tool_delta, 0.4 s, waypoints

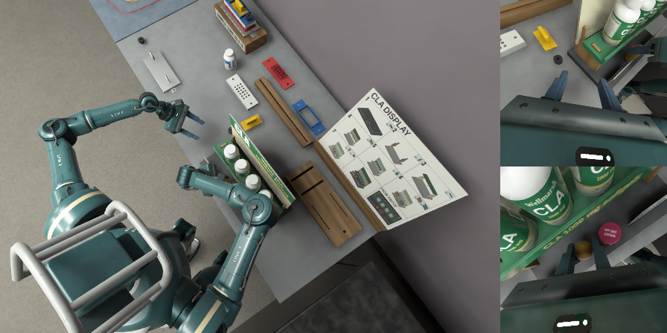R -102 1099 255, 54 84 9, 19 -1 -98, 31. L -211 1044 454, 72 65 -22, -28 -1 -96, 56. Base. Camera 2005, -1 96 28, 100 1 0

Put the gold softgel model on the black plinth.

R500500500500500500511 L500500500 B500500500
